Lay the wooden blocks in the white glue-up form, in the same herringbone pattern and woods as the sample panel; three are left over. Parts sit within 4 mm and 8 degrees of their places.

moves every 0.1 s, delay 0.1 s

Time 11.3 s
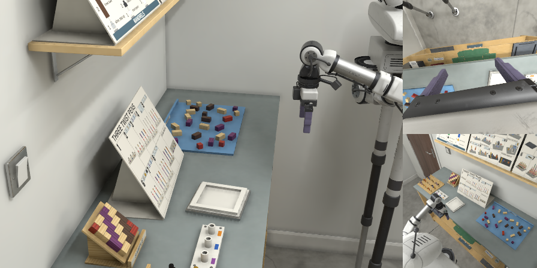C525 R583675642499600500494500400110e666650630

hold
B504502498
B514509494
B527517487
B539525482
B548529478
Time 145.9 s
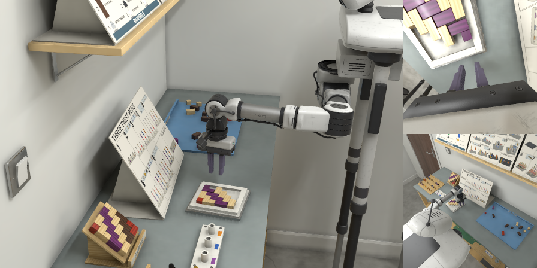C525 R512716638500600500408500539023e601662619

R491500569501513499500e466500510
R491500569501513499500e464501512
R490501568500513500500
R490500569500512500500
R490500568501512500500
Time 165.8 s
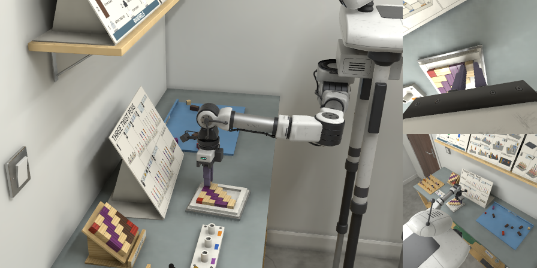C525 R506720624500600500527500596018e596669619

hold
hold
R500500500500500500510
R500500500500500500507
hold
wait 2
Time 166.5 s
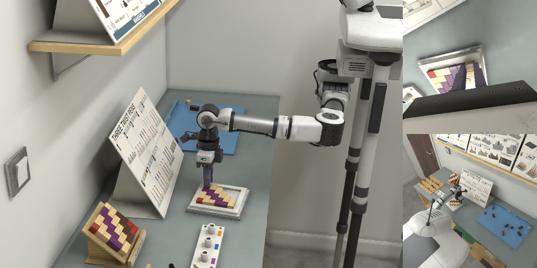C525 R506720624500600500527500596023e596670619

hold
R500492500
R500486501500499500505
R500488506500498500500
R499495514500496500500
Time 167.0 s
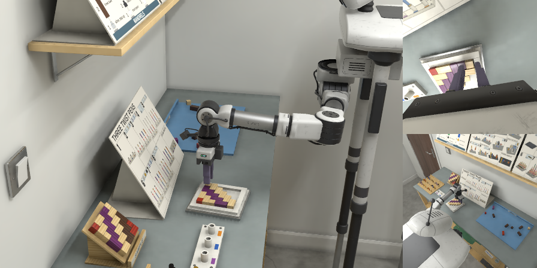C525 R506718624500600500526500596025e596668619

R497499532500490500500
R496500548500485500500
R495500559500482500500e484501505
R495500563500480500500e479502507
R495500565500479500500
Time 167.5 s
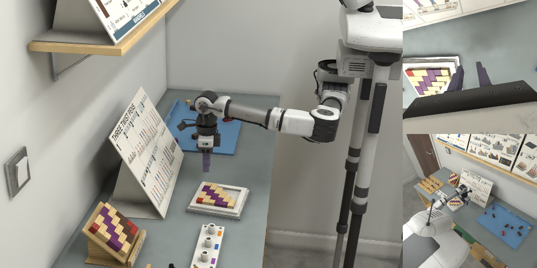C525 R505716645500600500504500600030e592667620

R495500565500479500500
R495500564500480500500
R494500564500480500500
R494500564500479501500
R495500564500479501500
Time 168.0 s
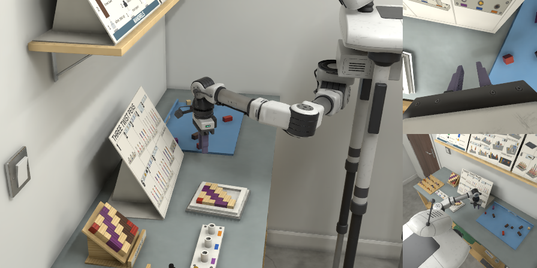C525 R502716678500600499468501595030e578666627

R495500564500479500500e463499525
R495501564501480500500
R495502562501480500500
R495502558500481500500
R496502548500484500500
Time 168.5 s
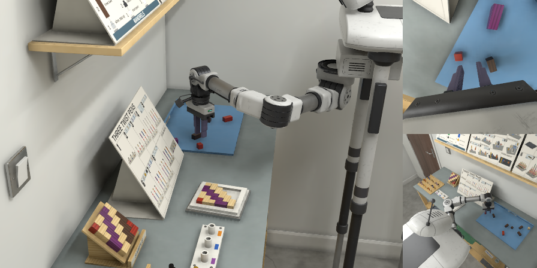C525 R500717711500600500437500577030e559664640

R497502537500488501500
R498501522500493501500
R499500511500497500500
hold
hold
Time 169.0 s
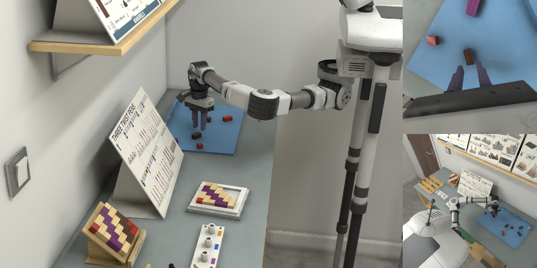C525 R499717725500600500426500567030e550663650

hold
R500500500
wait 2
R500504500
R500509500
R500513500500501500500
R500514500
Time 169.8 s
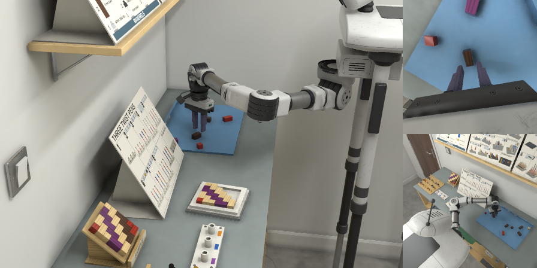C525 R498720725500600500426500567030e549664650

R500511500
R500507500
R500503500
hold
hold
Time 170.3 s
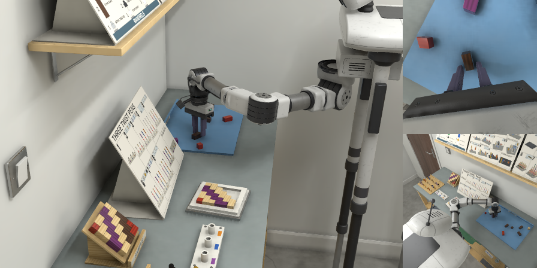C525 R498724725500600500426500568030e549666650

R500500500500500500470
hold
hold
hold
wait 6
R500488500
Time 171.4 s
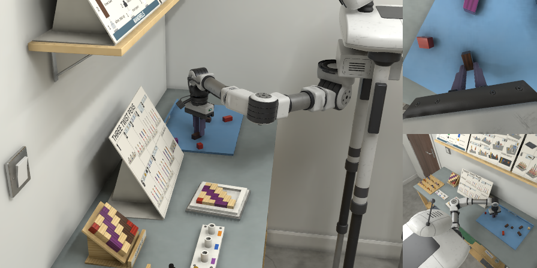C525 R498724725500600500426500568018e549666650

R500476499
R501473494500502500500
R504480485500504500500
R508489467500510500500e520501477
R512496450500515500500
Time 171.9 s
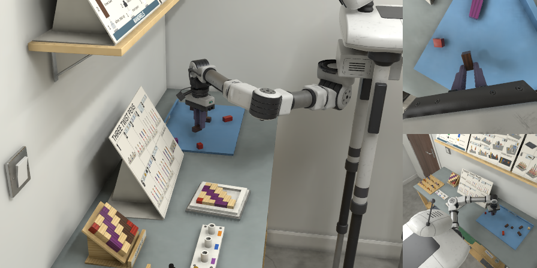C525 R499714721500600500429500571018e551661649

R514500438501518499500
R515500435500519499500
R516500433500520499500
R516500433500521500500
R515500433500521500500
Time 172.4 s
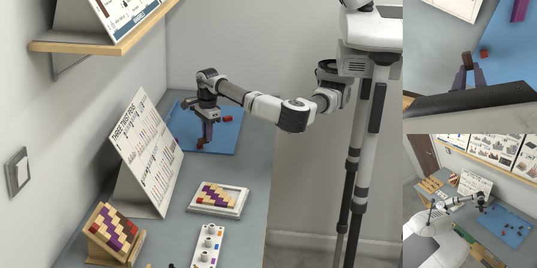C525 R506714692500600500453500588018e571664630

R515500433500520500500e546509478
R515500433500520500500
R516500433500520500500
R516500433500520499500
R515501434500520499500
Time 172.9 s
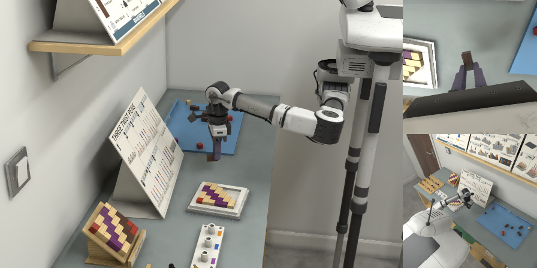C525 R515713654500600500490500600018e595668619

R514503435500520500500
R514505439499519500500
R512504450499516500500
R509503462500512500500
R505502477500507500500
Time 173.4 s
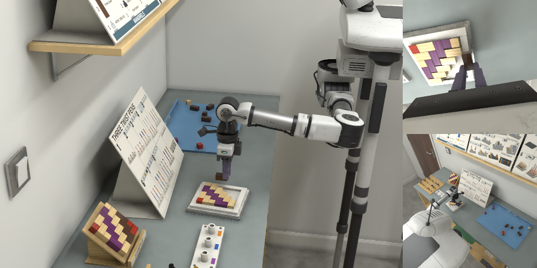C525 R521715624500600500522500598018e610670616

R502501488500504500500
hold
R500500499
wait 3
R500501501
R501502501
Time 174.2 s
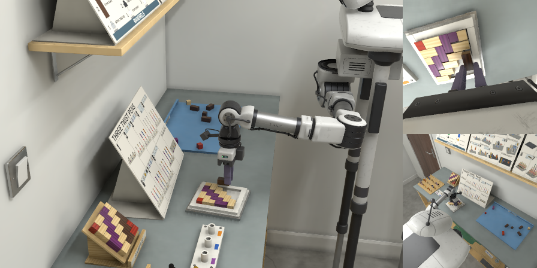C525 R522716620500600500527500596018e612670616

R501505500
R500508500
R499510500
R499510500
R498509501
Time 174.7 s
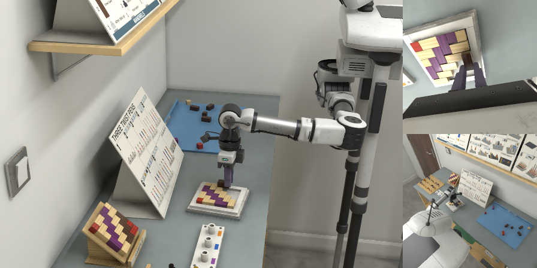C525 R522719620500600500527500596018e612671616

R498508502
R498506502
R498504501
R499502501
hold
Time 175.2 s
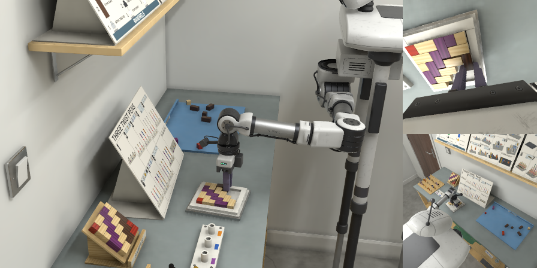C525 R522722620500600500527500596018e611673616

hold
R500500501500500500510
hold
hold
hold
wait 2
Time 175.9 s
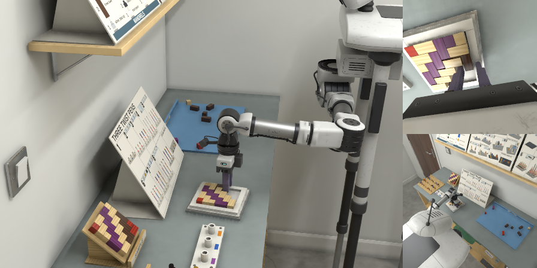C525 R521722620500600500527500596028e611673616

hold
hold
R500492500e499500500
R499485501500500500503
R499484506
R499489515
